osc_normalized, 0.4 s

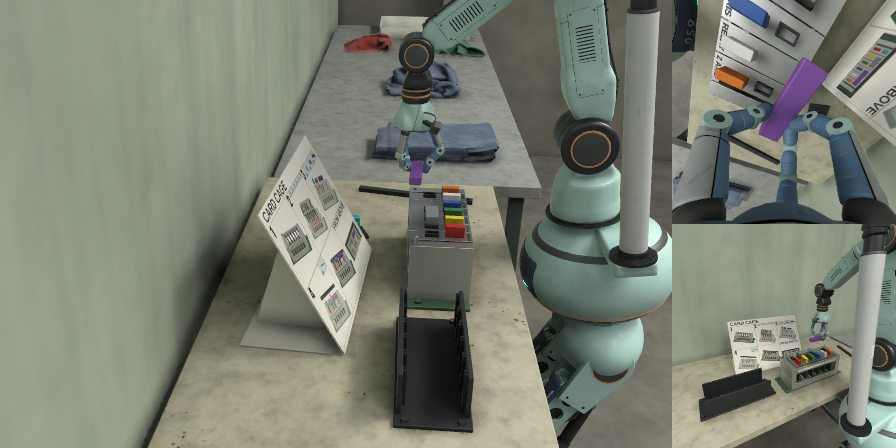R 331 -5 1054, -3 1 -100, 100 -6 -3, 17, tips 0 -23 145, 4 12 139, -5 12 140. Base. Camera 378 1618 1668, 7 -90 -42, -100 -8 1

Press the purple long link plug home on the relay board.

[-0.159, 0.098, -0.137, 0.013, -0.002, 0.078, 0.45, 0.000, 0.000, 0.000, 0.000, 0.000, 0.000, 0.000, 0.000, 0.000, 0.000, 0.000, 0.000]
